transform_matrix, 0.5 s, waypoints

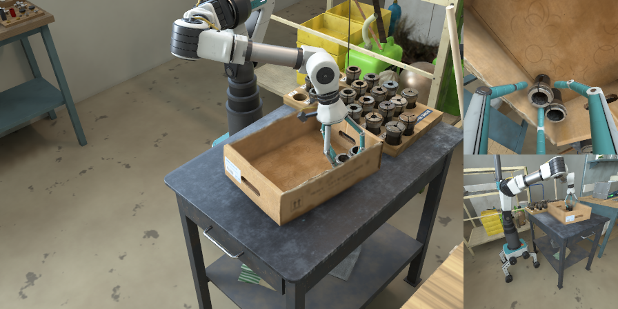R 705 -270 856, 23 8 -97, -23 97 2, 68, tips 0 -40 199, 35 20 199, -35 20 200. Base. Camera 1325 -1201 1771, -60 50 -62, 68 73 -8
matrix: -0.944 -0.231 0.233 0.705 -0.219 0.973 0.078 -0.270 -0.245 0.023 -0.969 0.856; gripper: 0.068; thumb: 0.000 -0.040 0.199; index: 0.035 0.020 0.199; middle: -0.035 0.020 0.200
base: 0.000 0.000 0.000

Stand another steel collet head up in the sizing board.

matrix: -0.945 -0.231 0.232 0.705 -0.219 0.973 0.079 -0.270 -0.244 0.024 -0.969 0.848; gripper: 0.064; thumb: 0.000 -0.039 0.200; index: 0.035 0.019 0.200; middle: -0.034 0.019 0.200
